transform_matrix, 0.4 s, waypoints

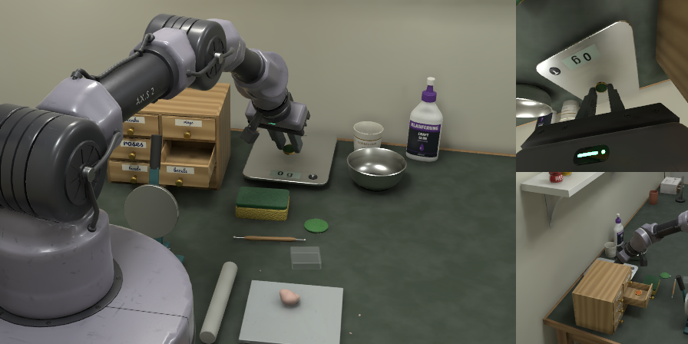R 797 -173 802, 59 -13 -80, 22 98 0, 25. Camera -734 -372 1600, 86 15 -49, 18 -98 1
matrix: -0.779 0.219 0.587 0.797 0.175 0.976 -0.132 -0.173 -0.602 0.000 -0.798 0.802; gripper: 0.025

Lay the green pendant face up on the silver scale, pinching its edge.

matrix: -0.769 0.220 0.600 0.801 0.172 0.976 -0.137 -0.174 -0.616 -0.003 -0.788 0.788; gripper: 0.022
